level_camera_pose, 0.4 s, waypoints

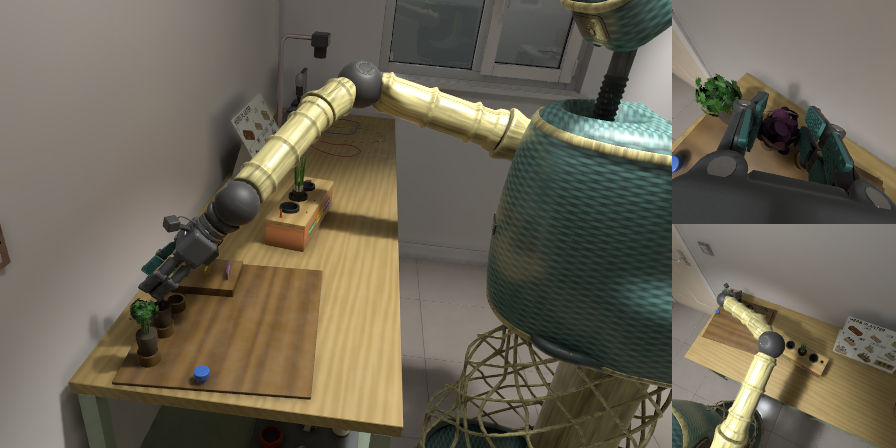R -317 593 828, -69 70 -17, -24 0 97, 50. Base. Camera 735, 4 47 88, 100 -8 0
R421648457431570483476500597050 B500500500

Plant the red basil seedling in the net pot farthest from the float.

R421648457431570483476500597047
